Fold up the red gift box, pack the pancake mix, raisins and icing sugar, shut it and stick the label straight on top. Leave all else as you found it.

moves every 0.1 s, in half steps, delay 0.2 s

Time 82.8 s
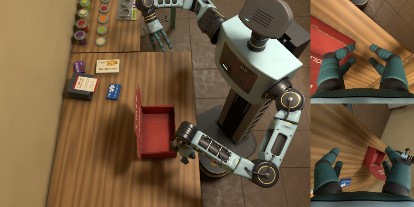C562 R498784481534575443535434434103t519441631i519559631m481560632r481441631e545765541 L525799353500600500556500417032t518524631i519476631m481476631r481525631e592759321

R361554506555534520500e401414492
R359556506555534520500
R357554506555534520500
R357556506555534520500
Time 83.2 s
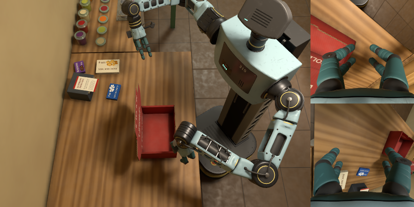C562 R476793482519591462526458413103t519441631i519559631m481560632r481441631e529751540 L525799353500600500556500417032t518524631i519476631m481476631r481525631e592759321

R357556506555534520500
R359556506550532519500e377378387
R357554508537524515500e382396359
R361550510e396434348
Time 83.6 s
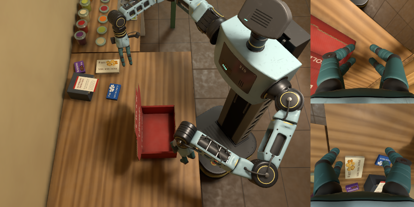C562 R452803484506599488512487402103t519441631i519559631m481560632r481441631e510733529 L525799353500600500556499417032t518524631i519476631m481476631r481525631e592759321

R396534507e429470381
hold
hold
R496498501
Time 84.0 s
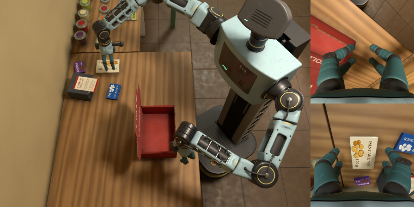C562 R434811485503600500504500400103t519441631i519559631m481560632r481441631e498725512 L525799353500600500556500417032t518524631i519476631m481476631r481525631e593759321

hold
hold
hold
R493504497500502512500
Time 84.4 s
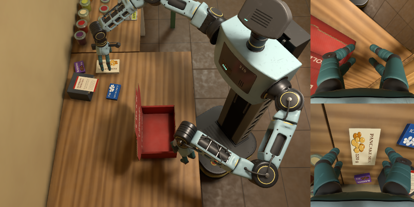C562 R431811485500600500504500400103t519441631i519559631m481560632r481441631e497725509 L525799353500600500556500417032t518524631i519476631m481476631r481525631e593759321

R487508494499502525500
R480512492498502535500
R480518490499502537500
R484538491499502527500
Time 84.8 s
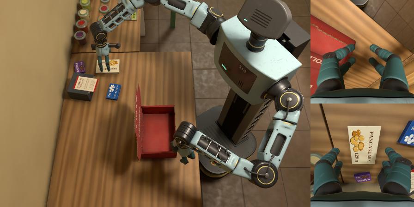C562 R429812485496600500503500400103t519441631i519559631m481560632r481441631e497724509 L525799353500600500556500417032t518524631i519476631m481476631r481525631e593759321

R493558495499502516500t500502500i500498500m500497500r500502500
R500560498t500503500i500495501m500496501r500505501
R502548500t500503500i500496500m500497500r500504500e486516478
R502528500t500503500m500497500e488508480
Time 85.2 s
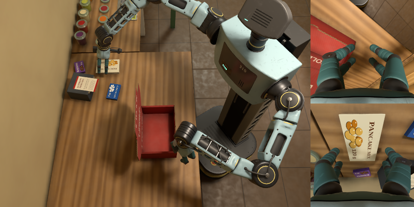C562 R425819484479598500502500400101t519442632i519558631m481559632r481442631e497726510 L525799353500600500556500417032t518524631i519476631m481476631r481525631e593759321

R504514499t500504499i500497499m500498499r500503499
Ri500497499m500498499r500504499
Rt500502500i500497500m500497499r500503500
Rt500503500i500497500m500498500r500503500
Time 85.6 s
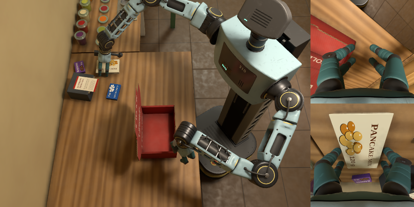C562 R425824484479598500502500400093t519446631i519555631m481555632r481445631e496727508 L525799353500600500556500417032t518524631i519476631m481476631r481525631e593759321

Rt500507501i500491501m500492501r500509501
Rt500501500i500498500m500498500r500502500
Rt500504501i500493501m500493501r500507501
Rt500507501i500488501m500489501r500511501
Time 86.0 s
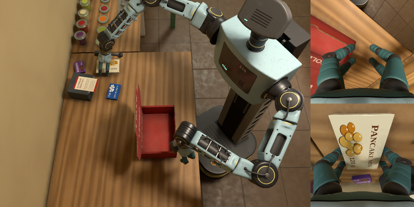C562 R425824484479598499502500400083t519451631i519550631m481550632r481451631e496727508 L525799353500600500556500417032t518524631i519476631m481476631r481525631e593759321

Rt500509500i500485500m500487500r500514500
Ri500486500
Rt500508500m500488500
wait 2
R502488500
R506472499
R518430497
R539394493
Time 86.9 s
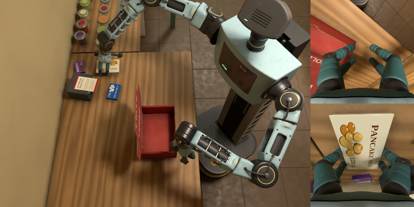C562 R425823484479598499502500400080t519452631i519548631m481548632r481453631e496726509 L525799353500600500556500417032t518524631i519476631m481476631r481525631e593759321

R578384483500498500500
R617398474
R646420467e579476585
R652438464e574476568
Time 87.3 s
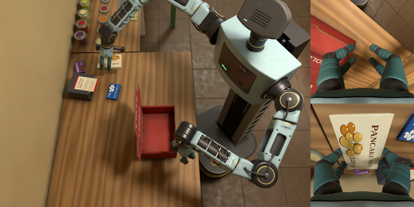C562 R435807482478598499503500400080t519452631i519548631m481548632r481453631e505719520 L525799353500600500556500417032t518524631i519476631m481476631r481525631e593759321

R615458472e552478541
R568478483
hold
hold
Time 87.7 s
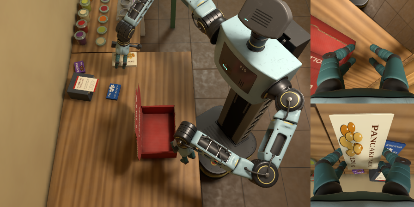C562 R454799477477597499503500400080t519452631i519548631m481548632r481453631e515715529 L525799353500600500556500417032t518524631i519476631m481476631r481525631e592759321

R506498501
hold
hold
hold
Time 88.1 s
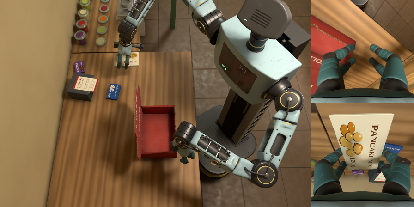C562 R454800477478598499503500400080t519452631i519548631m481548632r481453631e515715529 L524799353500600500556500417032t518524631i519476631m481476631r481525631e592759321

hold
hold
R504496497
hold
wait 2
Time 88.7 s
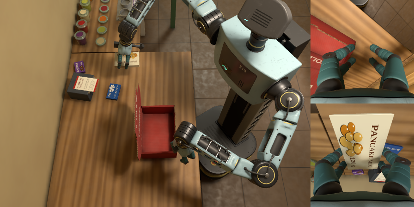C562 R454799477478598499503500400080t519452631i519548631m481548632r481453631e515715529 L525799353500600500556500417032t518524631i519476631m481476631r481525631e592759321

hold
R506498499
R520504496e501512506
R544510486500502500500e507524515
R583516466e513546526
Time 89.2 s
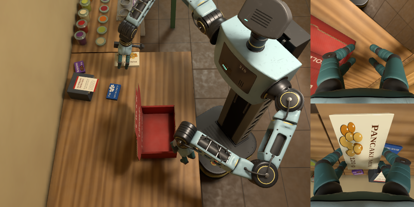C562 R455799477478598499503500400080t519452631i519548631m481548632r481453631e515716529 L525799353500600500556500417032t518524631i519476631m481476631r481525631e592759321

R624514434500502498500e509568529
R642500410500500498500e498604523
R627482407e488636510
R597470419500498500500e480652493
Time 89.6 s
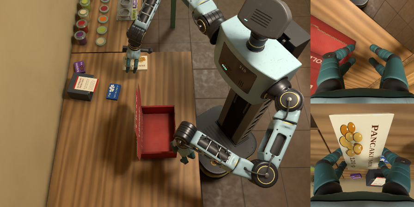C562 R471802469479598500502500400080t519452631i519548631m481548632r481453631e517724533 L525799353500600500556500417032t518524631i519476631m481476631r481525631e592759321

R569464434500498500500e480650481
R550466450
R536472463
R523482479
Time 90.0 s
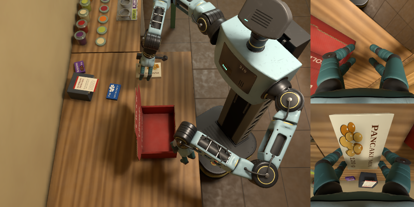C562 R484797457479598499503500400080t519452631i519548631m481548632r481453631e514746532 L525799353500600500556500417032t518524631i519476631m481476631r481525631e592759321

R512490490
R506494497
hold
hold
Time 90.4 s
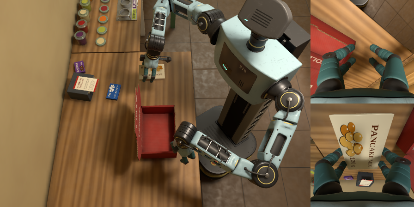C562 R487795454479598500503500400080t519452631i519548631m481548632r481453631e513752529 L525799353500600500556500417032t518524631i519476631m481476631r481525631e592759321

hold
hold
R527502460503500493500e474566448
R554506419504500491500e448592398
R577506380505500493500e427588361
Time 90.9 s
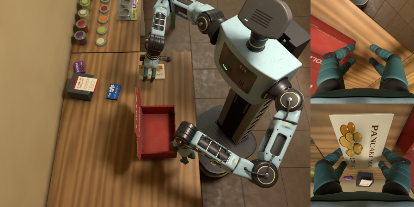C562 R487795454480598500503500400080t519452631i519548631m481548632r481453631e512754528 L525799353500600500556500417032t518524631i519476631m481476631r481525631e592759321

R583504365504498499500e423550350
R580502361499498506500e429518350
R572504360495498507500e440496351
R547504359e448478353
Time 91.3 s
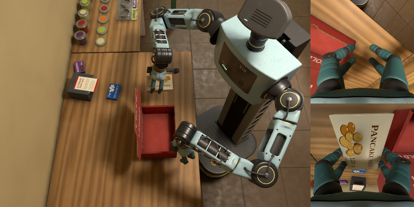C562 R499797434482598502503503400080t519452631i519548631m481548632r481453631e501766505 L525799352500600500556499417032t518524631i519476631m481476631r481525631e592759321

R518506354494498503500e457458357
R487508352e463436369
R464508352e475430377
R450506355e492444379
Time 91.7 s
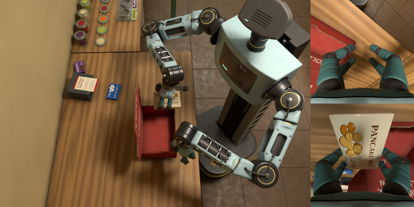C562 R504798411479598500504501400080t519452631i519548631m481548632r481453631e493761482 L525799353500600500556500417032t518524631i519476631m481476631r481525631e592759321

R448504361
R463502401
R480502445496500501500
hold
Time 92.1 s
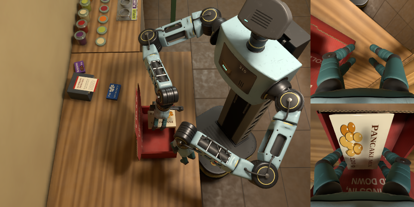C562 R497799389479598501504502400080t519452631i519548631m481548632r481453631e493753463 L525799352500600500556500417032t518524631i519476631m481476631r481525631e593759321

hold
hold
hold
hold
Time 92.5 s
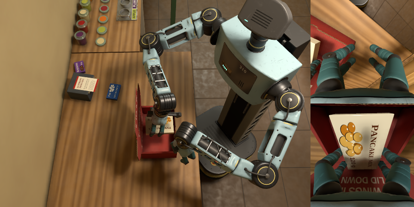C562 R496799386479598499504500400080t519452631i519548631m481548632r481453631e493753461 L525799353500600500556500417032t518524631i519476631m481476631r481525631e593759321

hold
R500500502
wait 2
R500534502
R500568502
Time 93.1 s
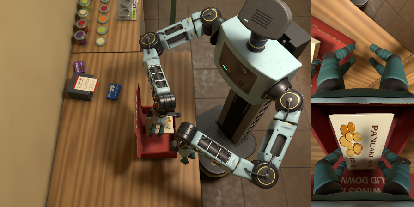C562 R495800386479598499504500400080t519452631i519548631m481548632r481453631e493753461 L525799352500600500556500417032t518524631i519476631m481476631r481525631e593759321

R500600502
R502606502
R502590502
R505570503
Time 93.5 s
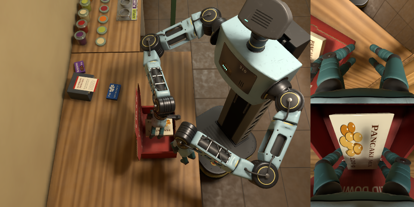C562 R495810386479598499504500400080t519452631i519548631m481548632r481453631e495759462 L525799352500600500556500417032t518524631i519476631m481476631r481525631e593759321

R503546504
R502532502t500506501i500490501m500491501r500509501
Rt500502500i500497500m500497500r500503500
Rt500499500i500501500m500501500r500499500
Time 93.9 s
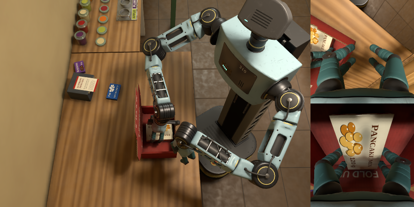C562 R495822386479598499504500400080t519452631i519548631m481548632r481453631e496763462 L525799352500600500556500417032t518524631i519476631m481476631r481525631e593759321

Rt500498500i500502500m500502500r500498500
R502500502500502500500t500499500i500501500m500501500r500499500
Rt500497500i500502500m500503500r500497500
Rt500494500i500506500m500506500r500493500
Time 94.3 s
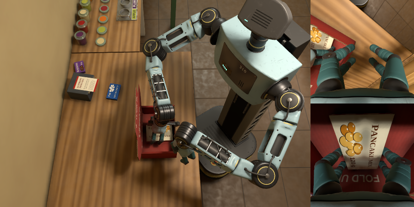C562 R495823386479598499504500400084t519450631i519550631m481551631r481451631e497763462 L525799352500600500556500417032t518524631i519476631m481476631r481525631e593759321

R500498502t500494500i500506500
hold
hold
hold
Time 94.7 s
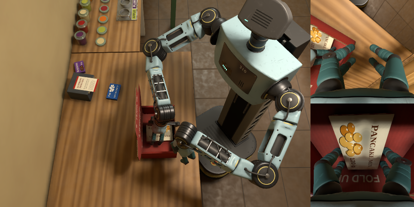C562 R495824386479598499503500400093t518445631i519554631m481555632r481446631e497763462 L525799352500600500556500417032t518524631i519476631m481476631r481525631e593759321

hold
R502482502t500496500i500504500m500504500r500496500 L549486491507500505500e553478470
R500460502 L598472482514500510500e613472450
R502432502 L643462471530502517500e682462442
R504408501e486460499 L661460468541502525500e728456459
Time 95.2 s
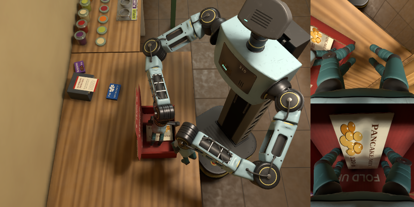C562 R495822386479598499503500400102t518441631i519559631m481559631r481441631e496763462 L530797351498600502556503417032t518524631i519476631m481476631r481525631e599757317

R504396501e485454497 L667460467550504527500
R502392510r500501500 L665460469554504529500
R501406551t500504501i500494502m500494502r500507502 L663458470556504530500
R504420597500498500500t500499500i500501500m500501500r500500499 L661456470556504530500
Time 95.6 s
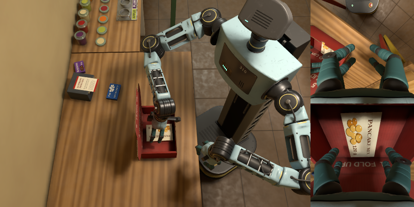C562 R495808386479598499503500400104t518440631i519560631m481560631r481440631e494758462 L552792347485596523553527420032t518524631i519476631m481476631r481525631e627752313

R507432637501498504500t500503501i500495501m500495501r500504501 L657454469553500533500e666342636
R508438653499496506500t500498499i500503499m500503499r500498499 L655454469549498536500
R509440657500496510500t500503501i500496501m500497501r500504501 L653454467538496530500
R511442657502494512500t500499499i500503499m500503499r500498499 L647456471524498520500
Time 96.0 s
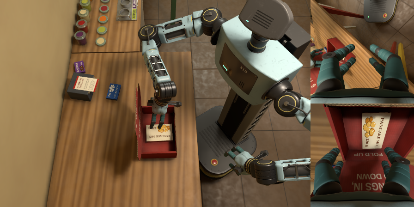C562 R496794403477597498504499400100t518442632i519557632m481557632r481443632e491752478 L580785342470580552543561433032t518524631i519476631m481476631r481525631e668720333

R511442655510494508500t500502501i500496501m500496501r500504501e520452639 L608466480512498510500
R507444655518496501500t500500499i500501499m500501499r500498499e529438633 L562480493
R490452652521496490500t500502500i500497500m500497500r500504500e545438630
R469462648517496485500t500500499i500501499m500501499r500498499
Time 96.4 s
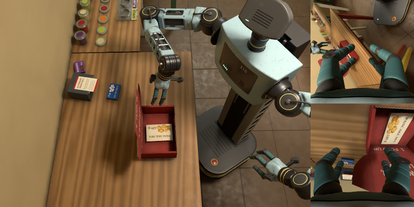C562 R497786424472596498507500400099t518442632i519557632m481557632r481444632e492748495 L598779338461571559538571440032t518524631i519476631m481476631r481525631e677715347

R435482632506494491500t500502500i500496500m500497500r500504500 L502498500500502500500
R406500615493492505500t500499500i500501500m500502500r500499500 L502498502
R381518593484490525500i500502499m500501499r500498500
R367528574481488542500t500499500i500502499m500501499
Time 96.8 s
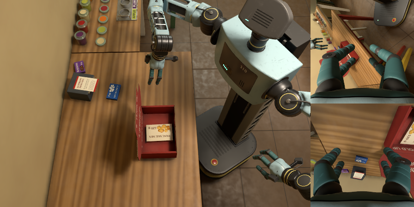C562 R489781449477597503511505401095t518444631i519555632m481556632r481446631e504739523 L600779338462570560538571441032t518524631i519476631m481476631r481525631e678714349

R361534561483488550500
R357538553487488549500i500499500r500501500
R357540551490490543500t500504500i500493501m500494501r500507501
R355542550494490534500t500499500i500499500m500499500r500499500
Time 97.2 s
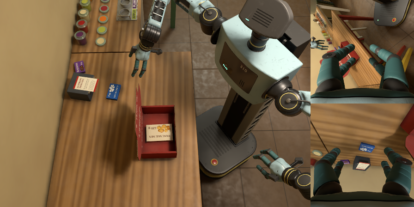C562 R467785459456590491517498401098t518443631i519557631m481557631r481443631e517736535 L600778338462570560537571440032t518524631i519476631m481476631r481525631e678714349

R353544550495492527500t500503501i500494501m500494501r500504501
R353544550497492525500t500500499i500502499m500502499r500498499
R353546550498492523500t500501499
R353546550498492523500t500499500i500502500m500501500
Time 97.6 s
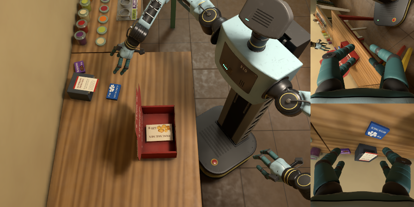C562 R443792466443581486522498402091t518445632i519552632m481553632r481446632e518736535 L600778338462570560537571440032t518524631i519476631m481476631r481525631e678714349

R353546550498492521500i500501500m500501500
R353546550498492521500t500501500
R352546548
R350546548t500499500m500499500r500501500e431540423
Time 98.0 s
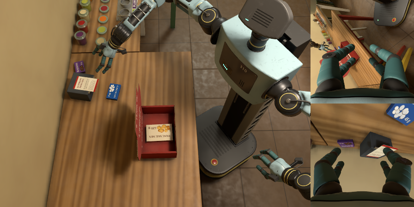C562 R419799473436575481527499404094t518444632i519555631m481555631r481445631e512741531 L600778338462570560537571440032t518524631i519476631m481476631r481525631e678714349

R348546549t500500499e427544402
R354540546t500501500
R396528534t500501500
R444516519
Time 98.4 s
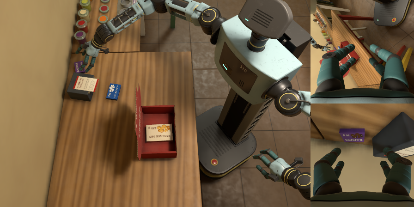C562 R395806480434573480529499404093t519445631i519555631m481554631r481445631e501748517 L600778338462571560538571440032t518524631i519476631m481476631r481525631e678714349

hold
hold
hold
hold
